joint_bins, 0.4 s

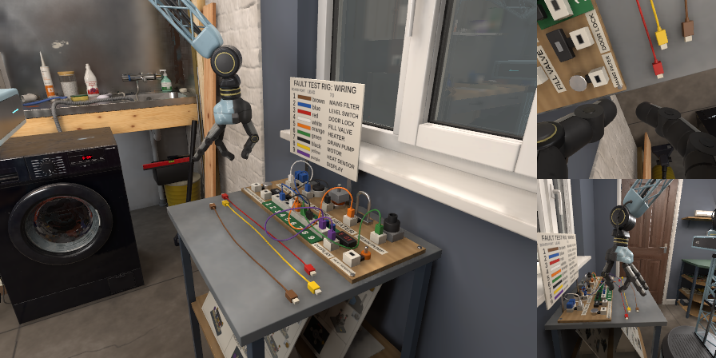R joints -50 55 -41 105 -119 -39 -9, 695 235 151, 8 6 -100, -95 32 -5, 19, tips 0 -23 176, 30 125 156, 0 20 178, -30 121 160. Torso joints 649. Base. Camera 354 -707 447, 40 84 -36, 90 -44 -2

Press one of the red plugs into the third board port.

125 138 142 128 118 135 92 33 128 128 128 128 128 128 128 128 128 128 128 127 128 128 128 128
